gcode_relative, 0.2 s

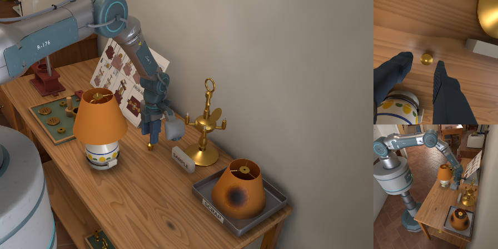R 671 69 64, 0 0 -100, -28 -96 0, 42. Base. Camera -142 -660 948, 65 47 -59, 62 -78 7

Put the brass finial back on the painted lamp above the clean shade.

G91 G1 X0.5 Y0.7 Z-16.0
